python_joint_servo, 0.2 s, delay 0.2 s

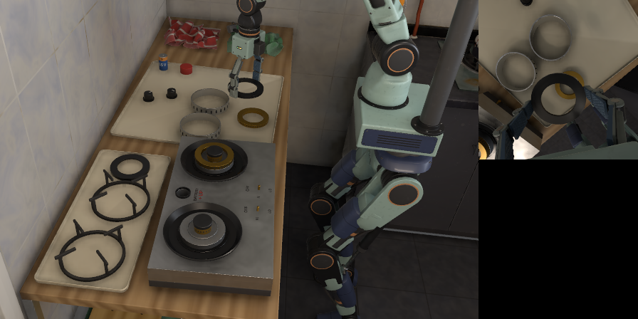R joints -12 24 -24 117 15 41 5, 448 -65 946, 1 0 -100, -45 -89 0, 115. Torso joints 377. Base. Camera 302 1352 1785, 8 -78 -62, -99 -14 5
arm.servo_j([-0.203, 0.424, -0.422, 2.047, 0.260, 0.715, 0.082])
arm.gripper.move(0.115)
torso.move(0.377)
base.move(0.000, 0.000, 0.000)

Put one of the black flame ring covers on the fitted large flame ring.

arm.servo_j([-0.389, 0.407, -0.330, 1.997, 0.187, 0.762, 0.160])
arm.gripper.move(0.105)
